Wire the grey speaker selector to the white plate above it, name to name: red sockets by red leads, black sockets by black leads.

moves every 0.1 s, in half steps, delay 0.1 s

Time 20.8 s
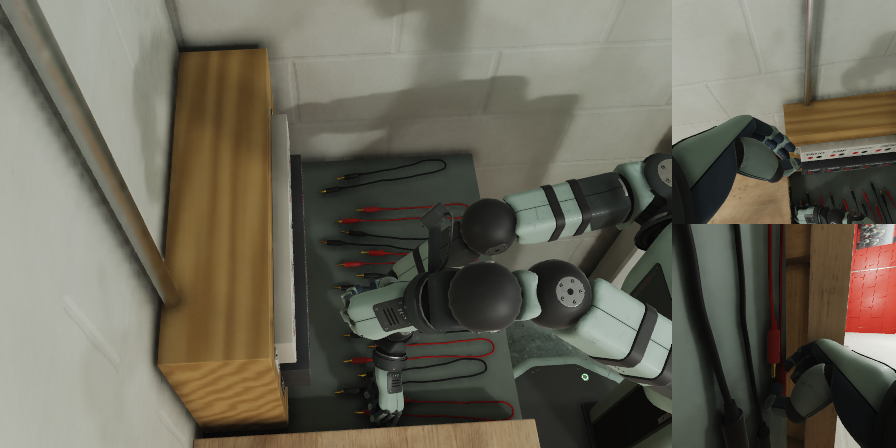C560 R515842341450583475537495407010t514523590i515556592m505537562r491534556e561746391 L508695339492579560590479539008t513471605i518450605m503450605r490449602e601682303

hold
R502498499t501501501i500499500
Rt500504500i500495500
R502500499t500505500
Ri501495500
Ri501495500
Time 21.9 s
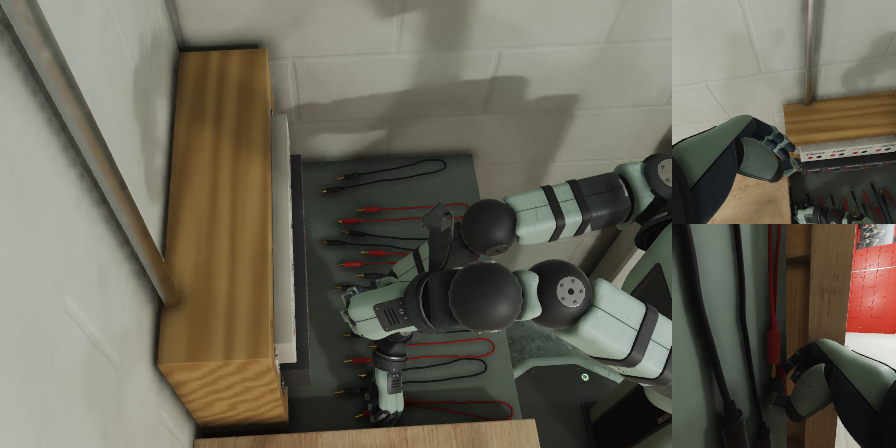C560 R515842341450583475538495407003t514527590i516548590m505537561r491534554e561747391 L508695339492579560590479539008t513471605i518450605m503450605r490449602e601682303

Rt501503499i500498500m500500497r500500498
Rr500500498
Rm500500497r500500498
Rt501504499i500496499r500500498
hold
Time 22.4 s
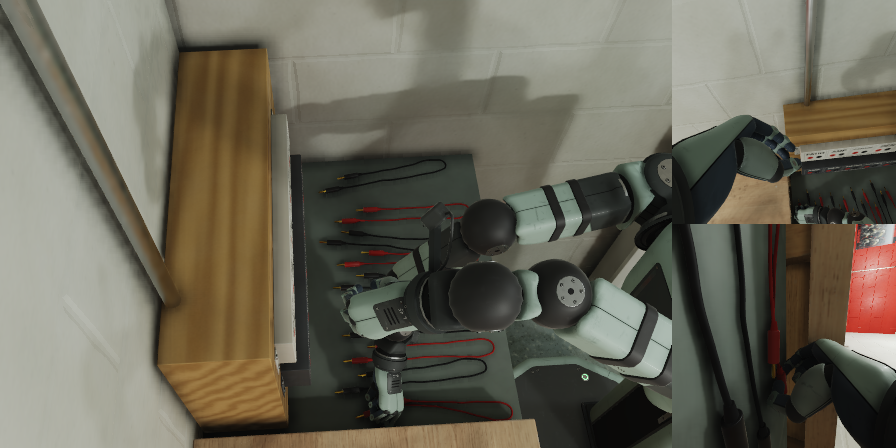C560 R515842341450583475538495407002t514527590i515548591m505537555r491534550e561747391 L508695339492579560590479539008t513471605i518450605m503450605r490449602e601682303

Rm500501498r500501498
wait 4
R502502499
hold
Rt502506498i501496499r500501499
Rt502507497i501495498
Rt502508497i501494498m500500499r500501499
R502500501t502509496i501492496
R504484501t502513493i502489493
R504464501t503514493i503488493
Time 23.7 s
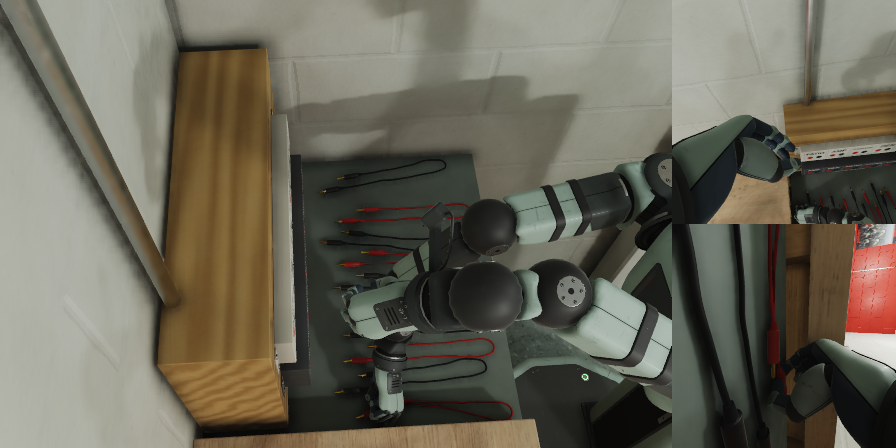C560 R515842341450583475538495407003t514528590i515548592m506538553r491536547e561747391 L508695339492579560590479539008t513471605i518450605m503450605r490449602e601682303

R515446510503504495500t502512494i502490495r500500499
R528440526507508488500t502508497i501494498
R531442539512512482500t502508496i501493497
R529446548513514478500t502509495i500491495
R519438557511512480500t502511494i501490494
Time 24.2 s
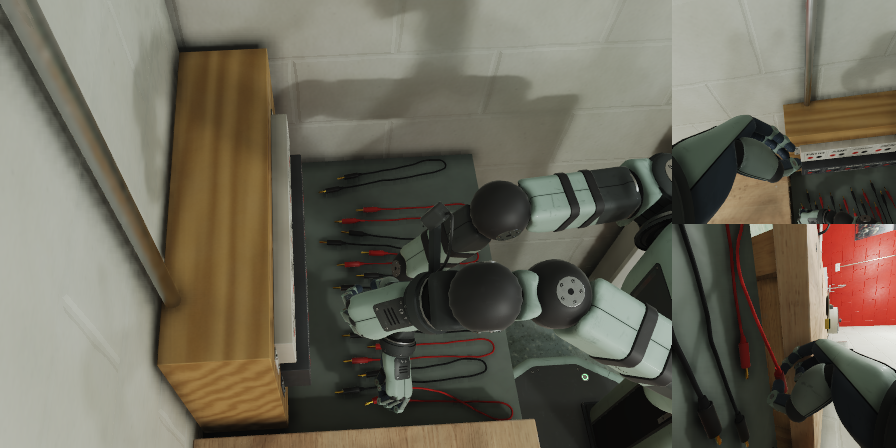C560 R520829346455588482532497405002t514528590i517548592m506538553r491536547e563729389 L508695339492579560590479539008t513471605i518450605m503450605r490449602e601682303

R509426564507508486500t502512494i501489494
R498418563504504491500
R491420558502502493500i498489493
R482440534499494504500
R475466507495482520500t504507497i498493496
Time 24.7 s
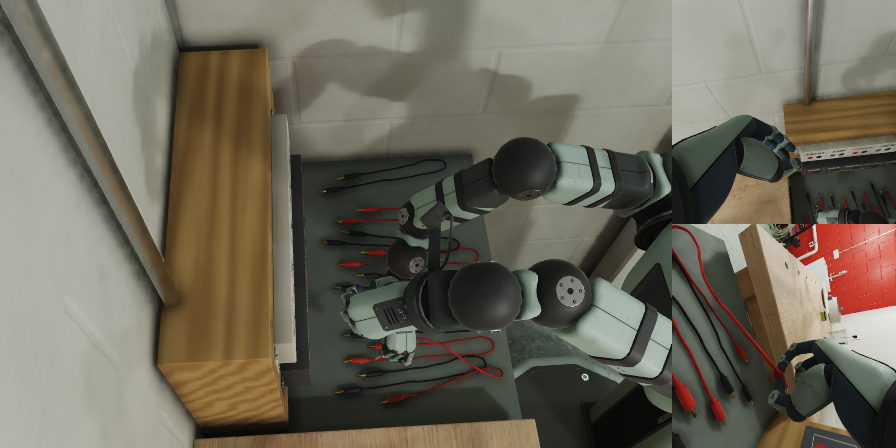C560 R521809363465593491524499403001t513529590i519547592m506538553r491536546e569711396 L508695339492580560590479539008t513471605i518450605m503450605r490449602e601682303

R468486490493478527500t504506497i500494497
R466498482491480527500
R458502476493496519500
R452504474496518509500t501508496
R448504475499528504500i501495497
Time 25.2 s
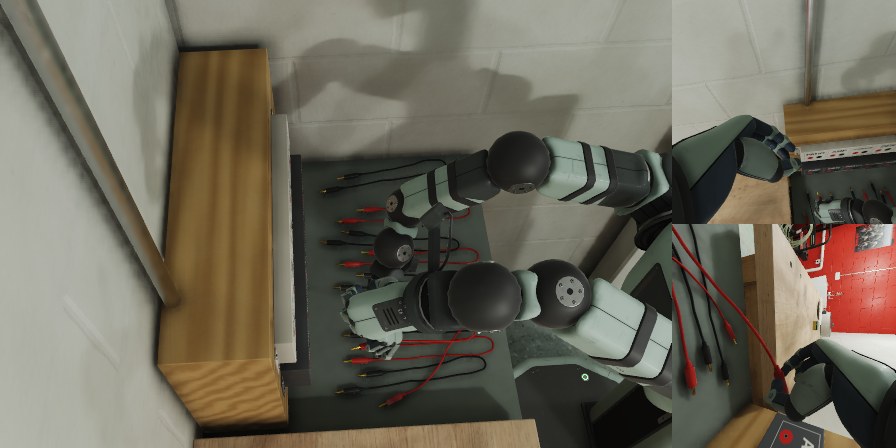C560 R511805361450584480537500407002t516528590i515547592m506538553r491536546e566714399 L508695339492580560590479539008t513471605i518450605m503450605r490449602e601682303

R446502477501530502500
R456506481500526500500i501494497
R468510488500518500500t500507497i501495497
R482506494
hold
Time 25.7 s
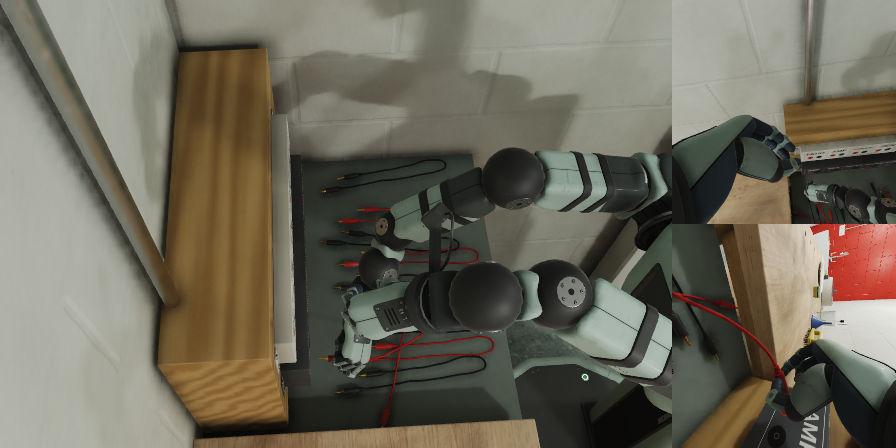C560 R497807356445583492514500401002t516528590i515547592m506538553r491536546e565719395 L508695339492579560590479539008t513471605i518450605m503450605r490449602e601682303

hold
hold
hold
R502498501500502500500
R500498500
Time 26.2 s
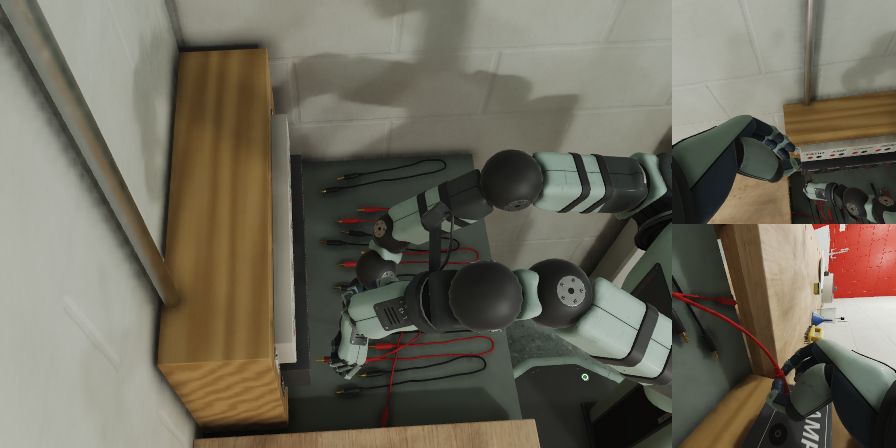C560 R497807356445583492514500401002t515528590i515548592m506538553r491536546e565719395 L508695339492580560590479539008t513471605i518450605m503450605r490449602e601682303

R498500499
R496500499
R492498500
R492498500
R494498500
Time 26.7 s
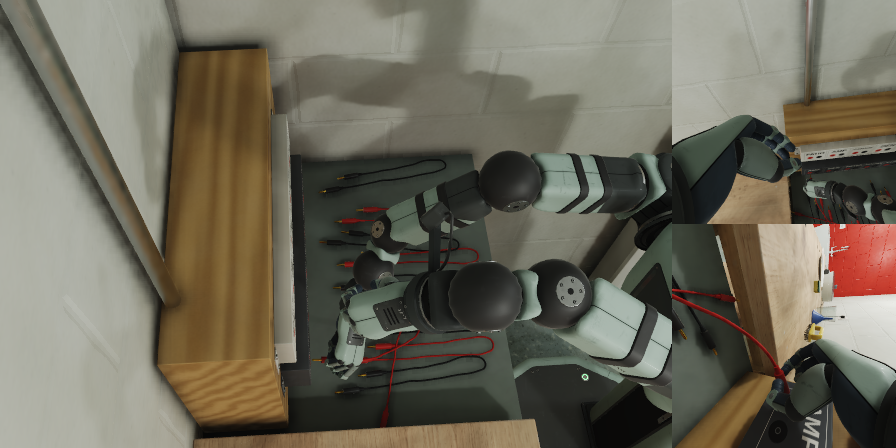C560 R495807355445583493513500401002t515528590i515548592m506538553r491536546e564720395 L508695339492579560590479539008t513471605i518450605m503450605r490449602e601682303

R496498499
hold
hold
hold
hold
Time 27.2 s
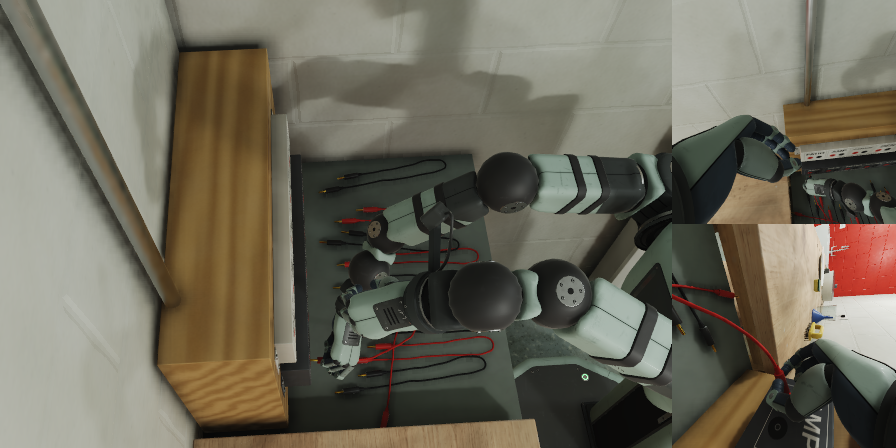C560 R493807355445583493513500401002t515528590i515548592m506538553r491536546e564722396 L508695339492580560590479539008t513471605i518450605m503450605r490449602e601682303

R500492500
R496488499
R492490500
R487494499t500508496i501493497
R487496499t500510495i502491496
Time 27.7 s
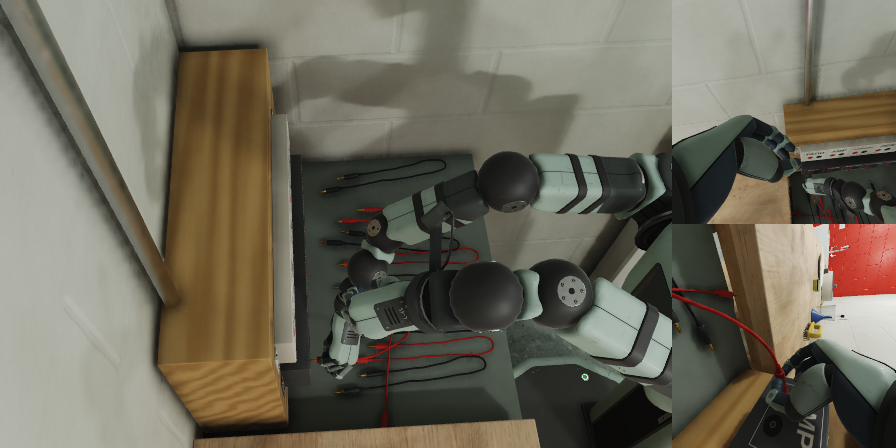C560 R493806355445583493513500401002t516528590i515548592m506538553r491536546e564722396 L508695339492579560590479539008t513471605i518450605m503450605r490449602e601682303

R490498501t499511495i502490495
Rt499512494i502489494
Rt499510495i501491495
Rt500503499i500497499
Rt501500500i501500500
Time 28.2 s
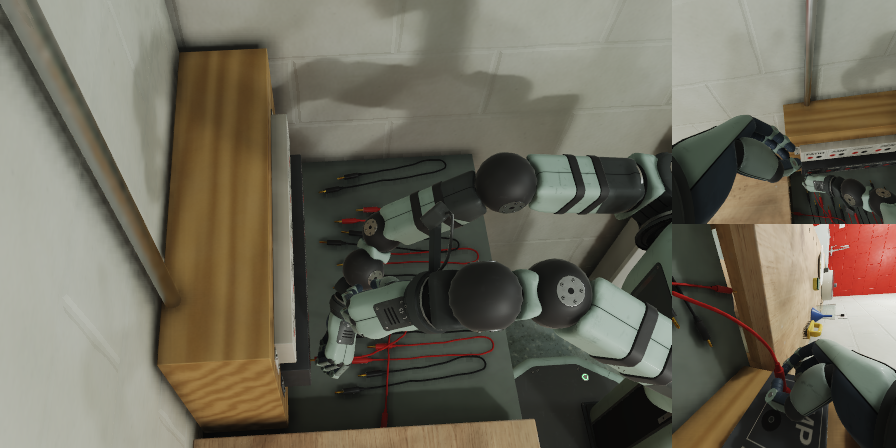C560 R491806355445583493513500401002t517528590i516548592m506538553r491536546e563723396 L508695339492580560590479539008t513471605i518450605m503450605r490449602e601682303

Rt500499500i500501500
Rt500499500i500501500
Rt500498500i500501500
Rt500496500i500503500
Rt499494500i499507499m500499503r500499502
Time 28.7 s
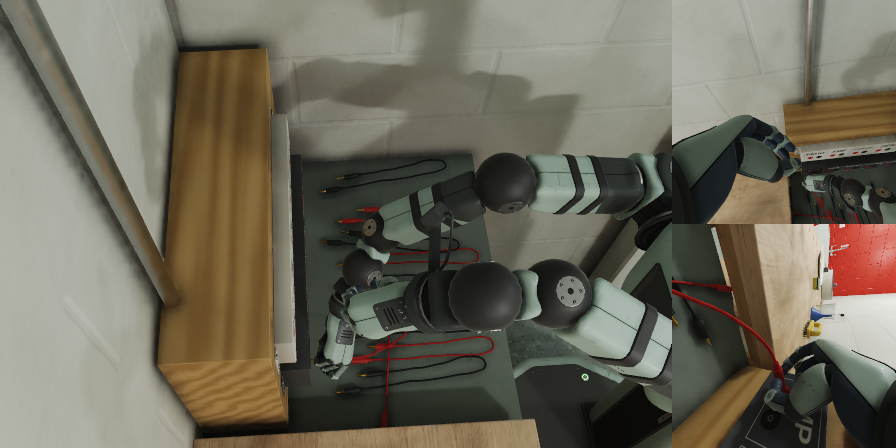C560 R491805355445583493513500401004t517527590i516549592m506538553r491536546e563723396 L508695339492580560590479539008t513471605i518450605m503450605r490449602e601682303

Rt498496500m500500505r500498505
Rt498500500i499503500m500500505r500498506
Ri499501500m500500505r500498505
Rt499501500i499500500m500499504r500499504
R506498500m500499504
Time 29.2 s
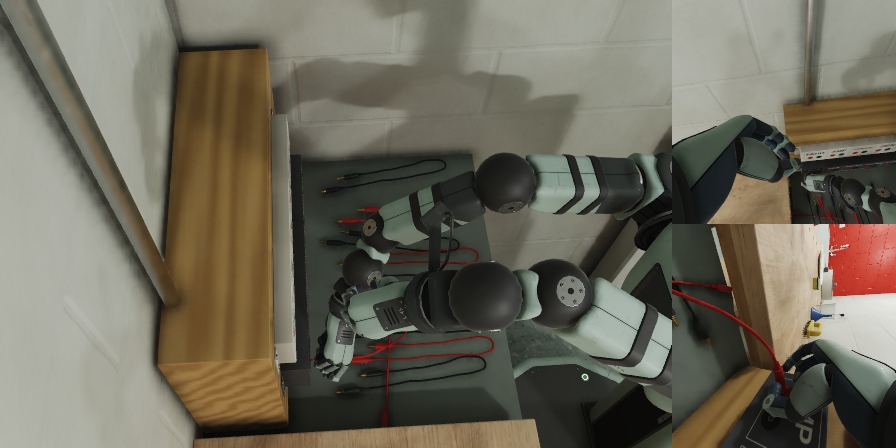C560 R491806355445583493513500401011t515523590i515556592m506537558r492534552e563723396 L508695339492579560590479539008t513471605i518450605m503450605r490449602e601682303

R513498503r500500502
R519498503t500501500i500499500
R528498503t499502500i500498500
R530496502t500506498i501494498m500500498r500501499
R521498503t500501500i500499500m500501500r500501500
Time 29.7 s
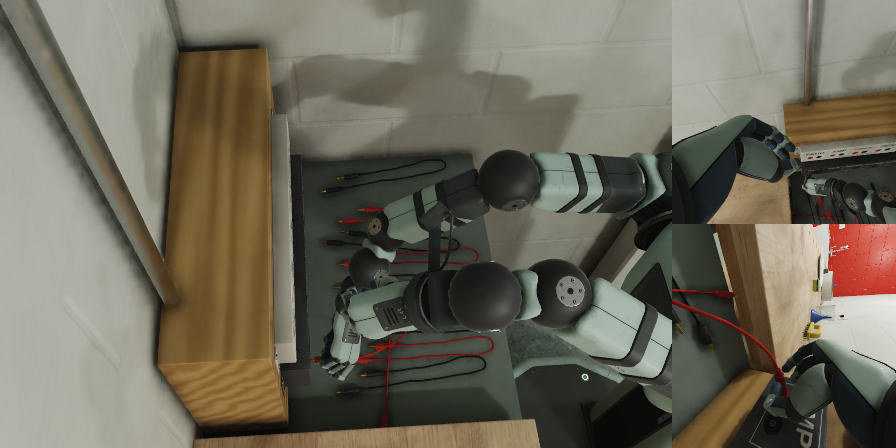C560 R494805356445583493513500401009t515524590i515555591m506536562r492533555e565720396 L508695339492580560590479539008t513471605i518450605m503450605r490449602e601682303

Rt501505498i501495498m500500499r500500499
Rt500498501i500502501m500500501r500500501
hold
Rt500498501i500500501r500500501
R502500499t500503501i500496501
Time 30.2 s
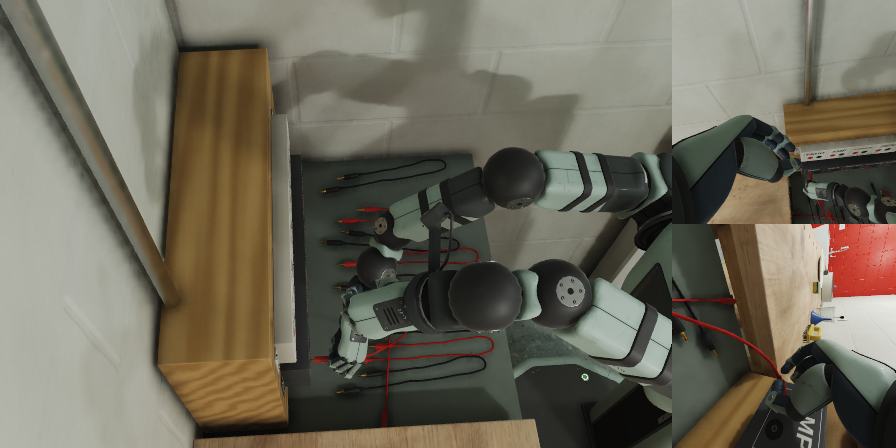C560 R497805356445583493513500401006t515526590i515553591m506536562r492534555e565718395 L508695339492579560590479539008t513471605i518450605m503450605r490449602e601682303

Rt500505500
Rt500505500i500495500
R502500501i501495500
Rt500502500i501495500
Rt500503500i501495500
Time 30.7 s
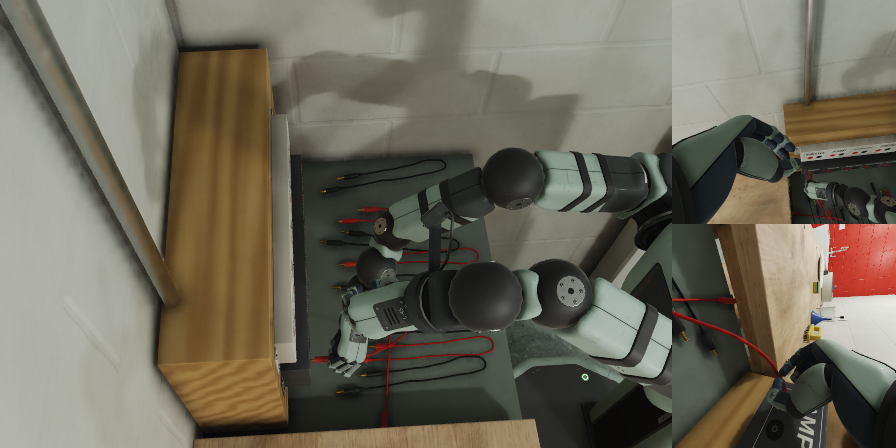C560 R496806356445583493513500401000t515530591i515547592m506536562r492534556e565718395 L508695339492580560590479539008t513471605i518450605m503450605r490449602e601682303

Rt500503498i501495497
Rt502514491i503486490m500500498r500500498
Rt503522484i504479482m500500497
Rt504525482i506477480r500500497
R502498499m500500497
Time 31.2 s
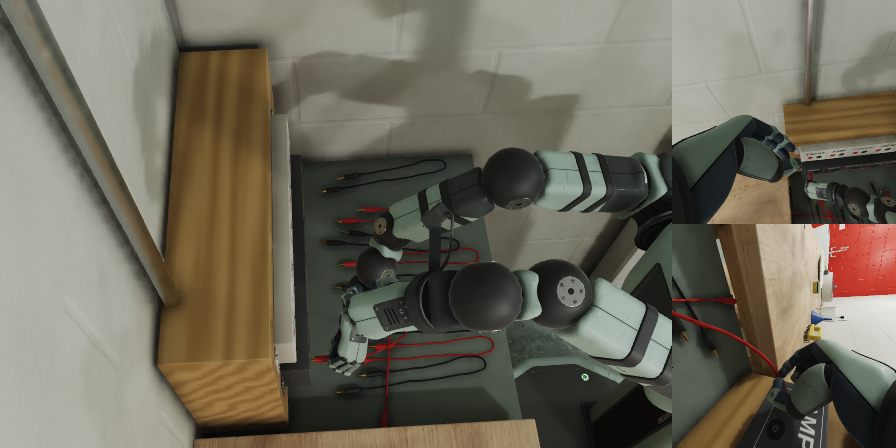C560 R497806356445583493513500401000t515530591i516545592m506536560r492534554e565718395 L508695339492579560590479539008t513471605i518450605m503450605r490449602e601682303

Rt504525481r500500498
R498498499i506477478m500500497r500500498
R493496498t504526480r500500498
R485496500
R479496499m500500498r500500498
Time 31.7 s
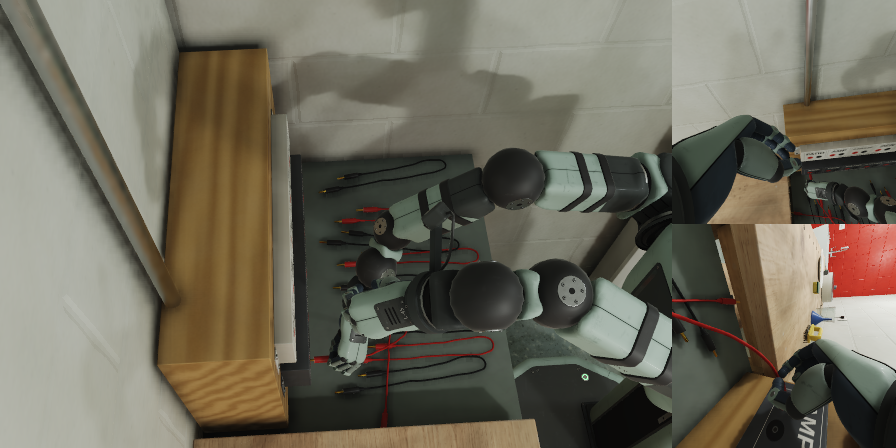C560 R496806356445583493513500401000t515530592i516545593m506537556r492534551e565719395 L508695339492579560590479539008t513471605i518450605m503450605r490449602e601682303

R473496501
R470496504
R473496507i506478481m500501498r500501498
hold
hold
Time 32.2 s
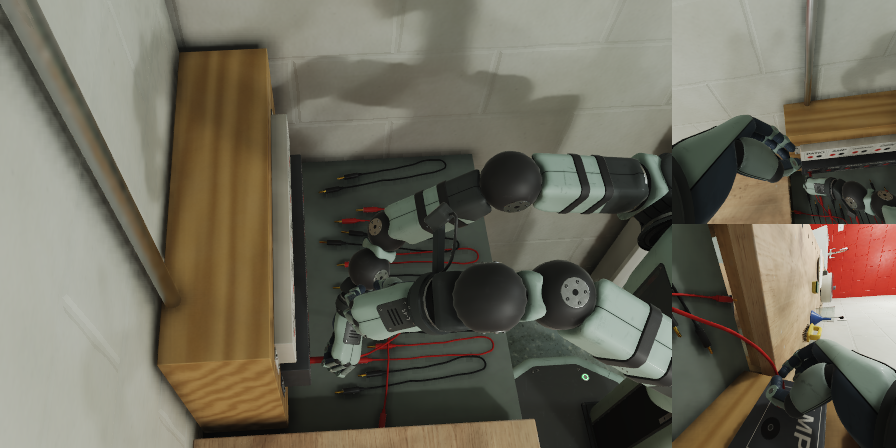C560 R494805355446584492514500401000t518531592i516544591m506537554r492534549e564722396 L509695339492579560590479539008t513471605i518450605m503450605r490449602e601682303

hold
Rt501525480r500501499
R483500507
R485498504
R484496502
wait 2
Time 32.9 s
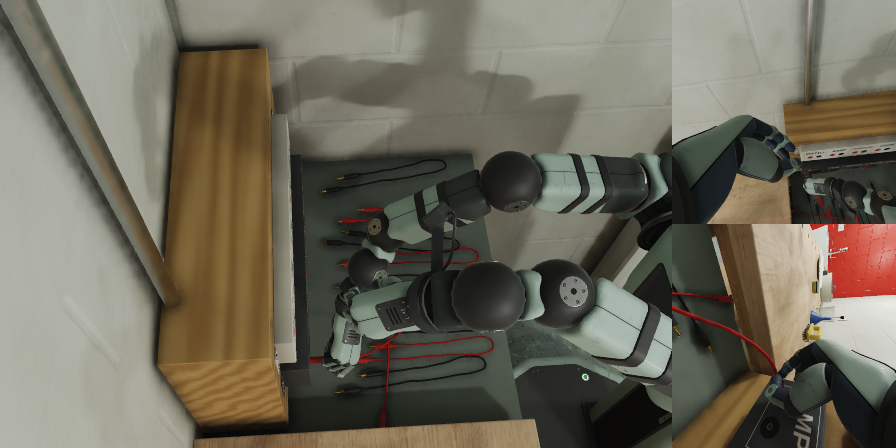C560 R494805355446584492514500401000t519531591i516544592m506538553r492536547e564722396 L509695339492579560590479539008t513471605i518450605m503450605r490449602e601683304

hold
R490498503t500523483i505479483r500500501
R498498501t498513491i503490492m500499503r500499503
R500498500t496499497i500504498m500498506r500500506
R502498499t495492500i498511500m500499506r500498507
R504494499t495491501i499512501r500498506
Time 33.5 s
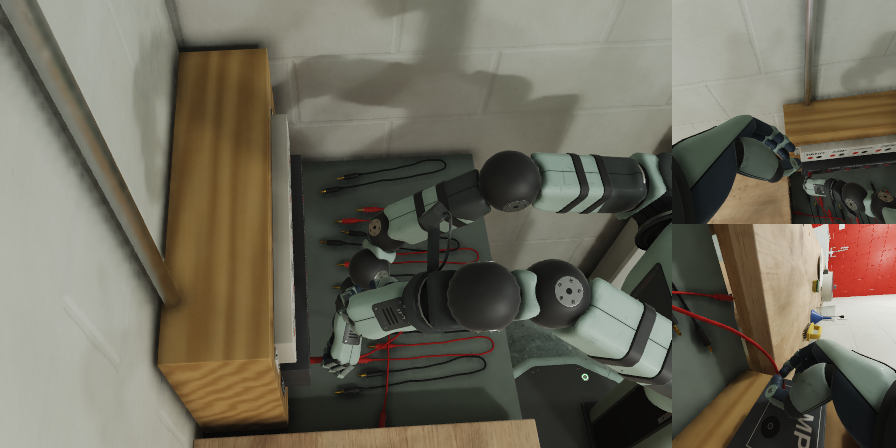C560 R494805355445583493513500401000t518530590i516546590m506536557r492535551e564721395 L508695339492580560590479539008t513471605i518450605m503450605r490449602e601682304

R508488498t496492500i499509501m500500502r500499503
R518482499t497495500i500503500m499501503
R533480499t500501500i500498500
R553488498502496491500t501504500i500495500
R573498495503492481500m500500501
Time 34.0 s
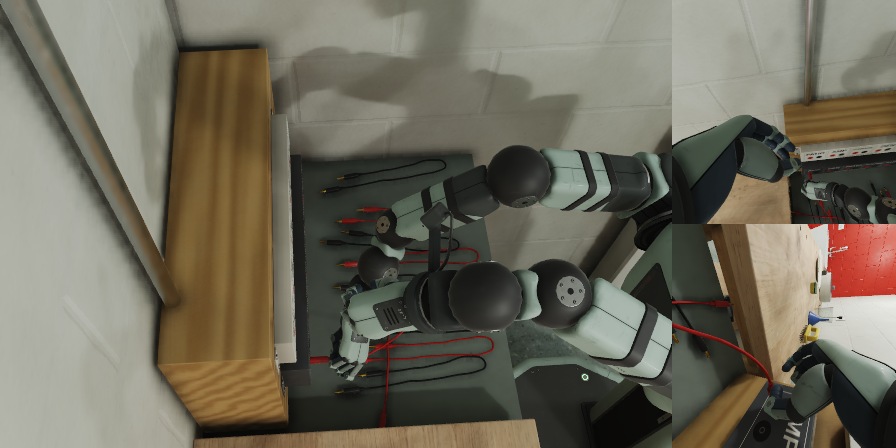C560 R498802355446584493513500401011t513522591i515555592m505537561r492534555e567715394 L508695339492579560590479539008t513471605i518450605m503450605r490449602e601682303

R584512490505490474500t501504500i501495500
R585526486507488471500i501495500
R568540482504480482500i500495500
R546552477499472496500t500502500i500497500
R529560476497470503500t500502500
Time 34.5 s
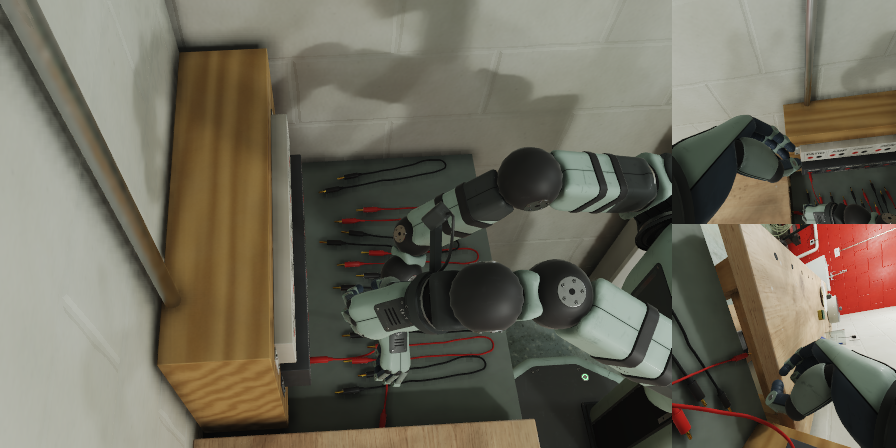C560 R519809351464593490527500404002t515527591i515548592m505536562r492534555e569712391 L508695339492579560590479539008t513471605i518450605m503450605r490449602e601682303

R516562475496468507500t500503500
R512562474496466507500t500501499i500497499
R509562473496466507500t500504497i501495497
R505560474494468508500t500501498i500499498
R502558475491470506500t500496500i499506500
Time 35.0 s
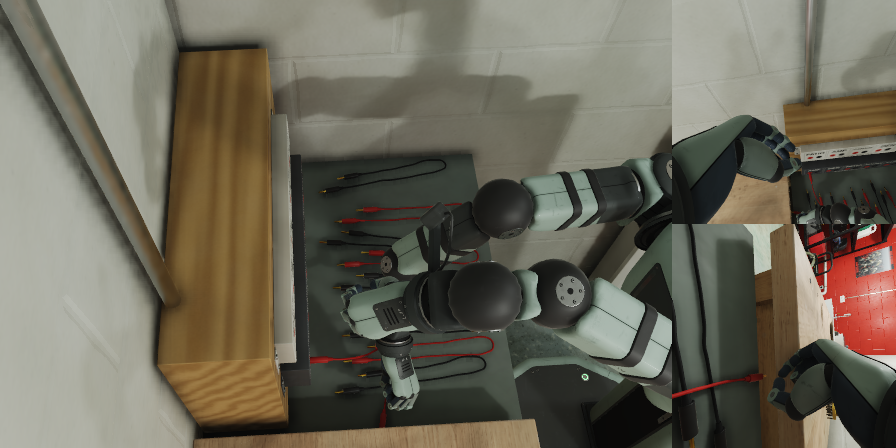C560 R523827343464590475556499417000t515531589i516545590m505536562r492534555e563730389 L508695339492580560590479539008t513471605i518450605m503450605r490449602e601682303

R497546480489470507500t499492502i498511502
R492532486488470509500t500492502i499510502
R486522487486472510500t500495501
R483514492488478507500
R488506501493488506500
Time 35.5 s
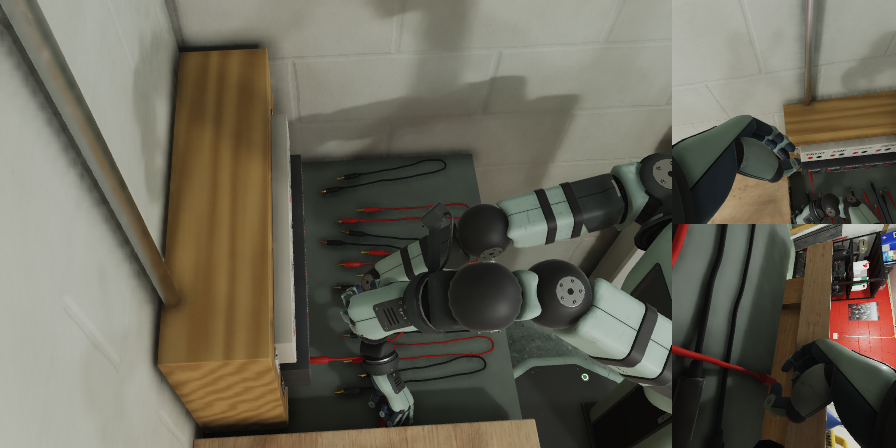C560 R520837337468584455577496437011t515523591i515556592m505537562r492534555e561755394 L508695339492579560590479539008t513471605i518450605m503450605r490449602e601682303

hold
hold
hold
hold
hold
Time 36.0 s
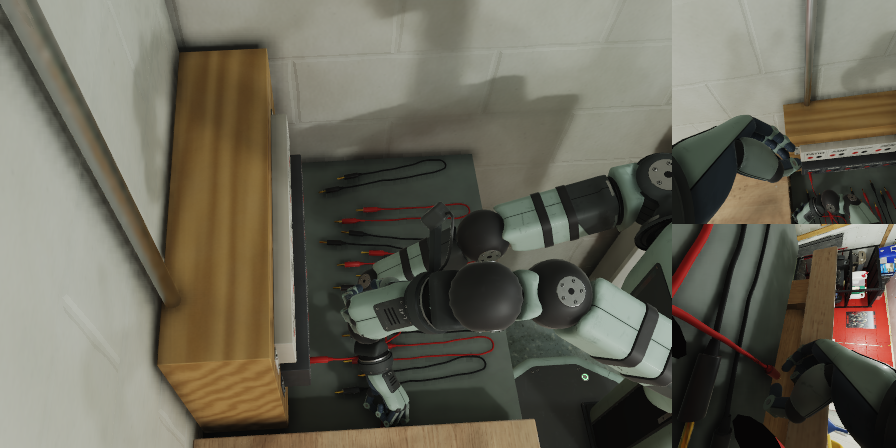C560 R519838337468582453579496439011t515523591i515556592m505537562r492534555e562764396 L508695339492579560590479539008t513471605i518450605m503450605r490449602e601682303

R506496498
hold
R506496500
hold
hold
R510504499499492498500i500499500
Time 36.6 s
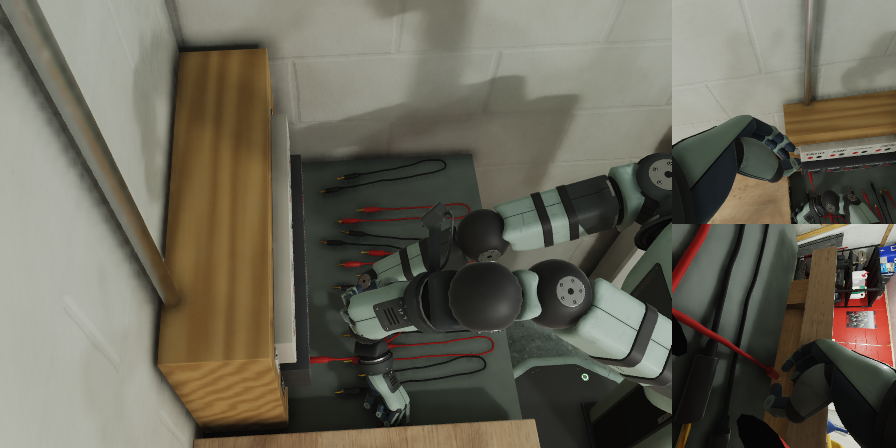C560 R519838337468582453579496439011t515523591i515556592m505537562r492534555e562763396 L508695339492579560590479539008t513471605i518450605m503450605r490449602e601682303

R515512500499484496500
R511518503
R507514502t500502500i500498500
R504508501t500505500i500495500
R504504501i500495500
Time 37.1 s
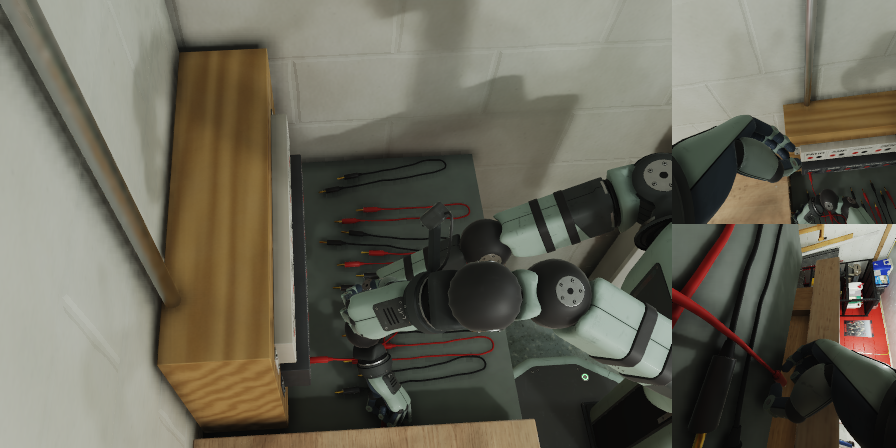C560 R520841337473583451583494445010t515523591i515555592m505537562r492534555e565773396 L508695339492580560590479539008t513471605i518450605m503450605r490449602e601682303

Ri500495500
Ri501494500
Rt501500500i500498499
Rt501500499i501497498
Rt501505497i501494496m500500497r500500498
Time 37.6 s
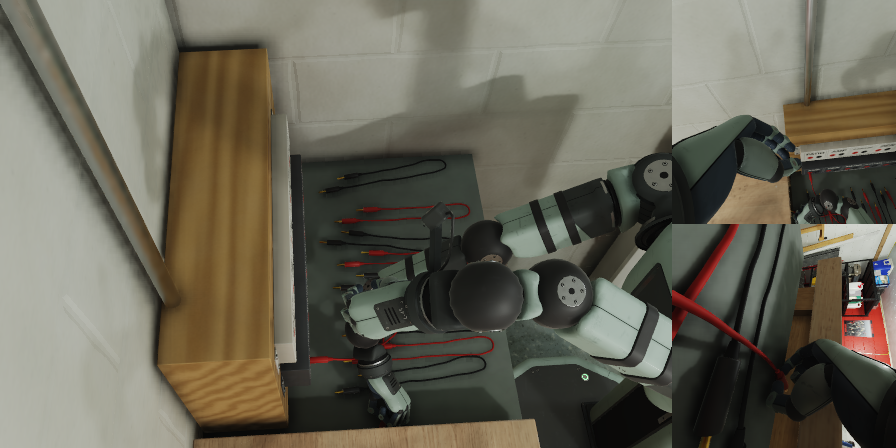C560 R520842337473583451583494445004t514527591i515550592m505537562r492534555e565774396 L508695339492579560590479539008t513471605i518450605m503450605r490449602e601682303

R504500501t501507496i502491495
Rt501505498i501494497r500500497
Rt500505499i501493498m500500497
R505496503t501508497i502491496r500500498
R506486515t501511495i502488493m500500497r500500498
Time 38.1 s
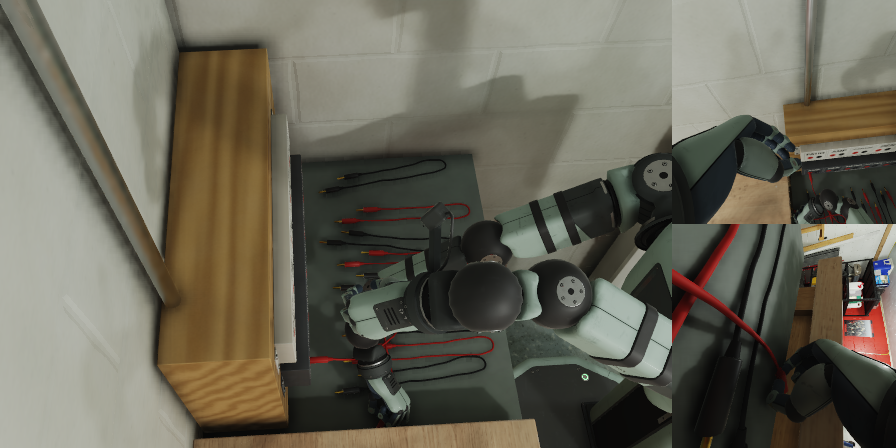C560 R520842337473583451583494445002t515528589i515548591m505537559r492534552e565774396 L508695339492579560590479539008t513471605i518450605m503450605r490449602e601682303

R509474525t501512494m500500497r500500498
R517468518502504499500t501509497i500490495r500500498
R526466512505510497500t501505499i498494497m500500498r500501498
R526466512509514494500i498493496m500501498r500501498e487398468
R524468512509516495500t502507498i499491495r500501498
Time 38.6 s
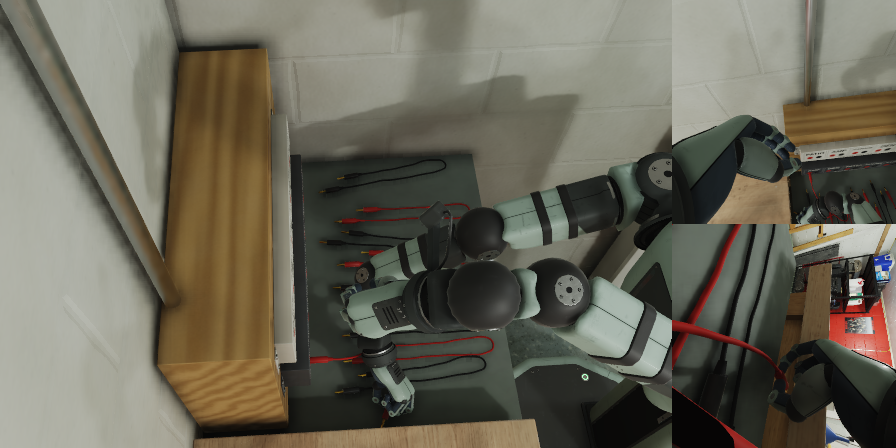C560 R523836341472584453581495442001t514529589i518548592m505537555r492534549e561759395 L508695339492580560590479539008t513471605i518450605m503450605r490449602e601682303

R527462509511522493500t502509496i501490494
R530446504514532490500t502510495i502489493r500501499
R533434501516540490500t502512494i502488492e527378470
R533422501512548491500t502513493i503487491e534372497
R530410502510552491500e543374513
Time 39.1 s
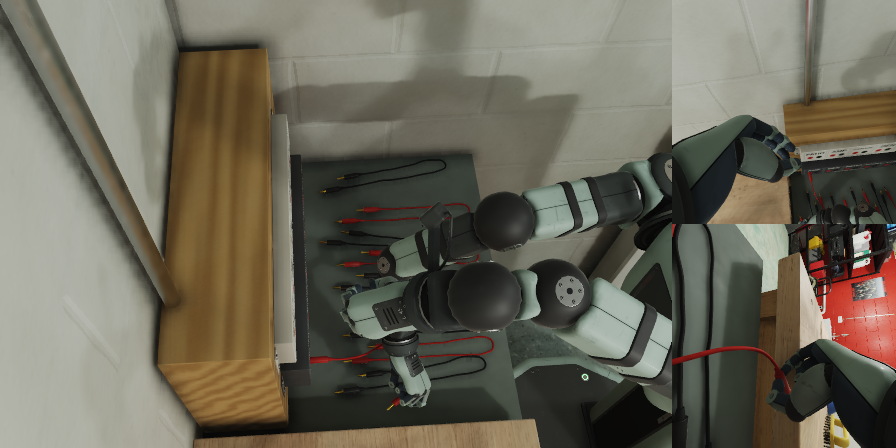C560 R529823344467590472562498422002t515528590i515548592m505538553r492536547e564729385 L508695339492579560590479539008t513471605i518450605m503450605r490449602e601682303

R523404500508552490500e548384526
R518406497506554490500e555398529
R515410494504554493500e563412512
R512414491503554497500e568424507
R507418488502554499500e571434502
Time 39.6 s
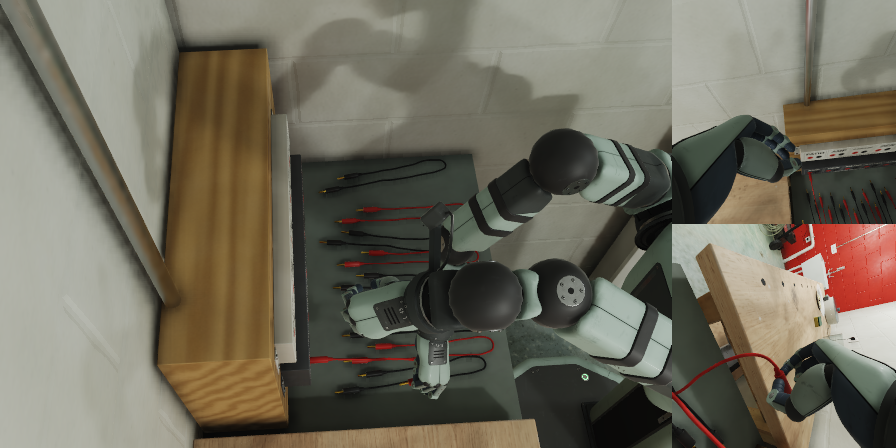C560 R534798344466594495515500401001t515529590i515547592m505538553r492536547e580697389 L508695339492580560590479539008t513471605i518450605m503450605r490449602e601682303

R501420489500554500500t501512494e567446503
R492422500501554502500t501511495i502489493e559456503
R476428517502548506500t501506497i502492495m500500499e542468511
R453450540506534513500t501505498i501494496e519486516
R434472557507524519500
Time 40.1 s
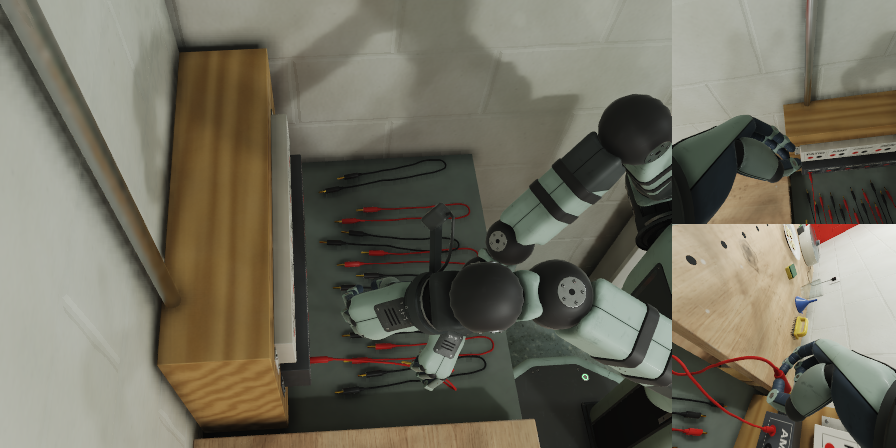C560 R532776344466593513466501406001t515529590i517548592m505538553r492536547e597682391 L508695339492579560590479539008t513471605i518450605m503450605r490449602e601682303

R426486565510520520500
R427492567511516520500
R431496566508504516500
R433498566506486513500
R433500566502466508500
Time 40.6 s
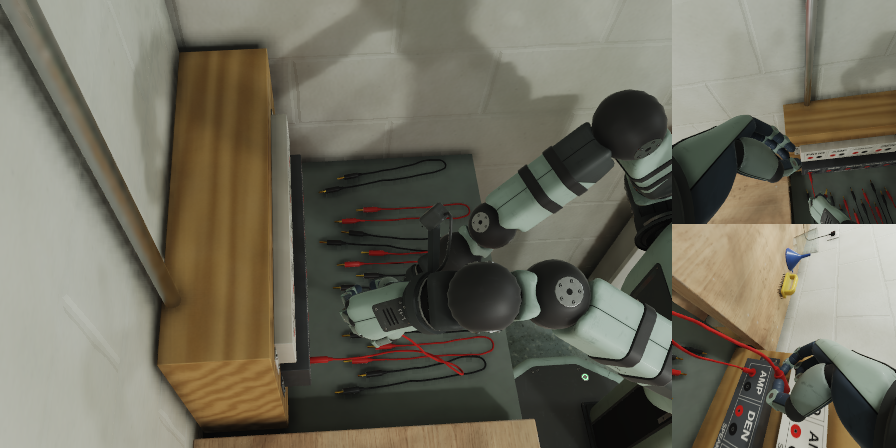C560 R512772362454585527451501413002t515528590i516548592m505538552r492536547e594684394 L508695339492579560590479539008t513471605i518450605m503450605r490449602e601682303

R436502565501456502500i500493496
R444504554500458500500t501507497i501492495
R452504538499466502500t501509496i502491494
R463502518499474502500t501510496i502490494
R477500506500484500500t501511495i501488493
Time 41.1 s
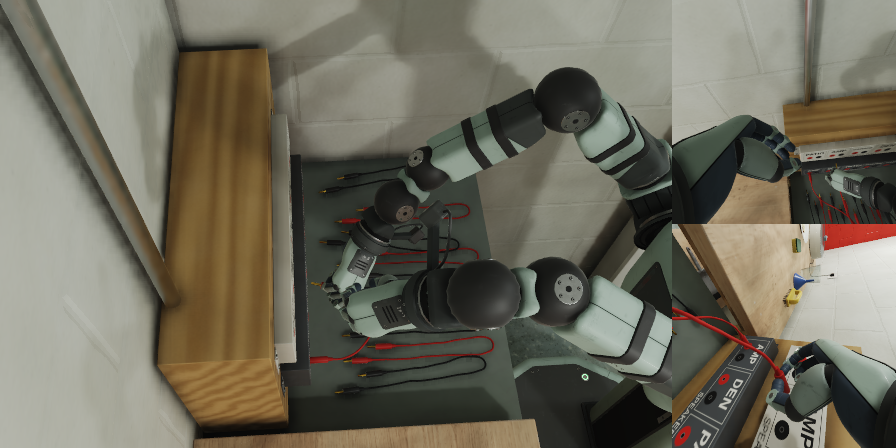C560 R494773377445583509484500401002t516528590i517548592m505538552r492536547e580694412 L508695340492580560590479539008t513471605i518450605m503450605r490449602e601682303

R490498501t501508497i498490494
R499498498500498500500t501504498i498493496
Rt501505498i501494496
hold
hold
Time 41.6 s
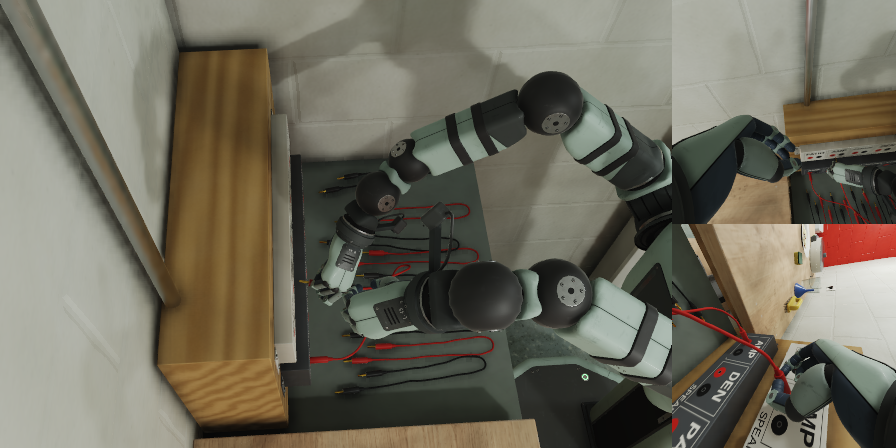C560 R491773377445583505491500400002t515528590i515548592m505538552r492536547e577698414 L508695339492579560590479539008t513471605i518450605m503450605r490449602e601682303

hold
R501498498
R501498496
R501500498
hold
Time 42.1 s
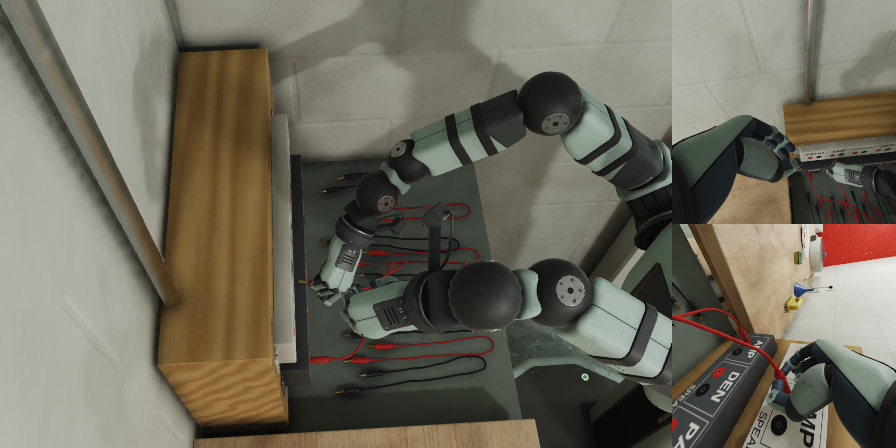C560 R491773377445583505491500400002t515528590i515548592m505538552r492536547e577698414 L508695339492580560590479539008t513471605i518450605m503450605r490449602e601682303

hold
hold
hold
hold
hold
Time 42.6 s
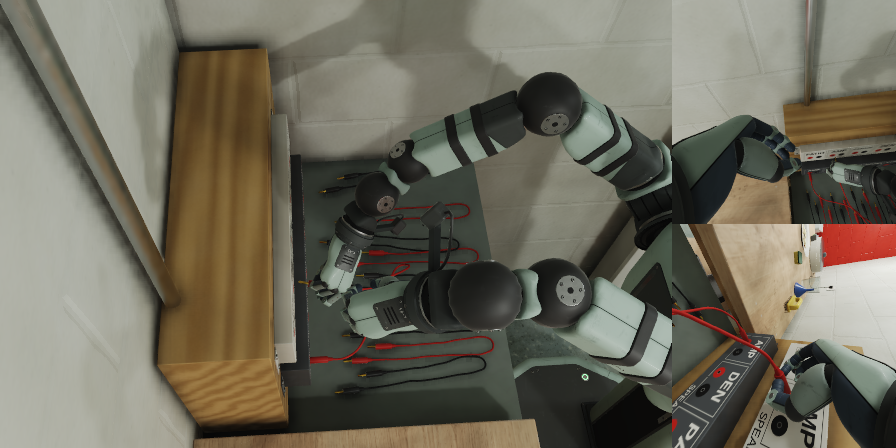C560 R490773377445583505491500400002t515528590i515548592m505538552r492536547e576699414 L508695339492580560590479539008t513471605i518450605m503450605r490449602e601682303

hold
hold
hold
hold
hold
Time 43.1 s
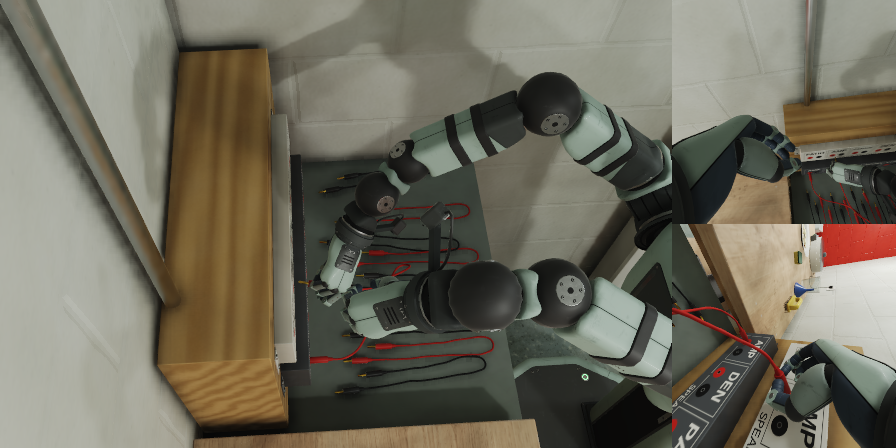C560 R490773377445583505491500400002t515528590i515548592m505538552r492536547e576698414 L508695339492580560590479539008t513471605i518450605m503450605r490449602e601682303

R500504494
R499510488
R499508490
hold
hold
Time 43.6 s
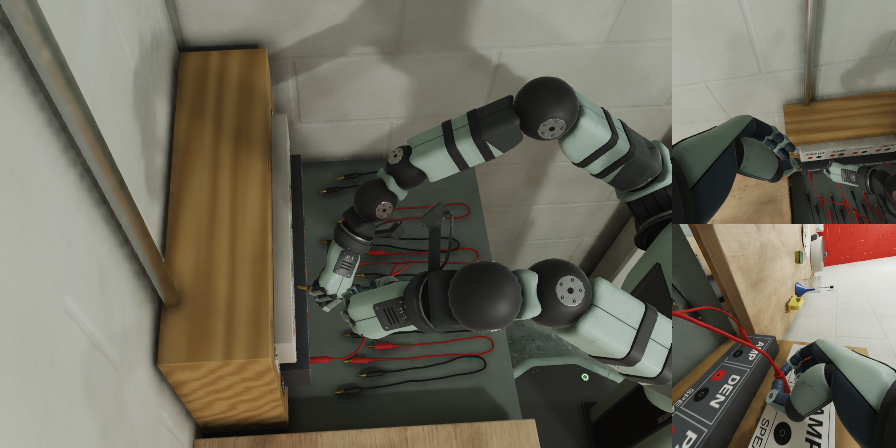C560 R490775375445583505491500400002t515528590i515548592m505538552r492536547e575700413 L508695339492580560590479539008t513471605i518450605m503450605r490449602e601682303

hold
hold
hold
R502498501
hold
hold
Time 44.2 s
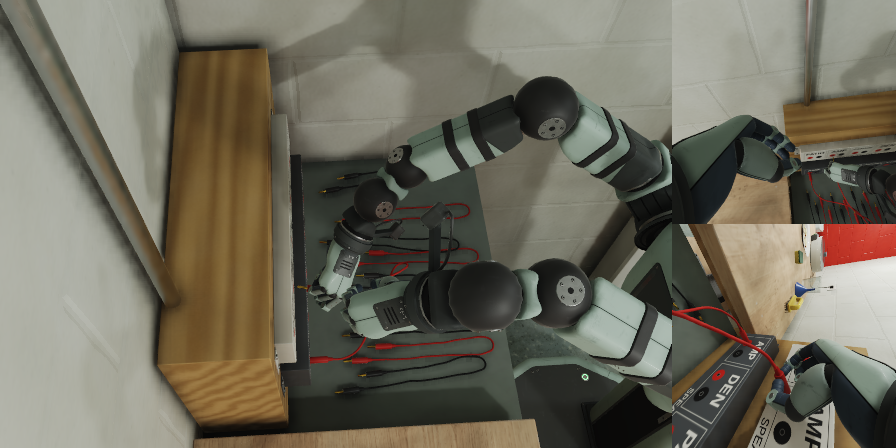C560 R490775376445583505491500400002t515528590i515548592m505538552r492536547e575700413 L508695339492580560590479539008t513471605i518450605m503450605r490449602e601682303

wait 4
R499498498t499505498
R495498497
R493500498
R493500498
R493498498
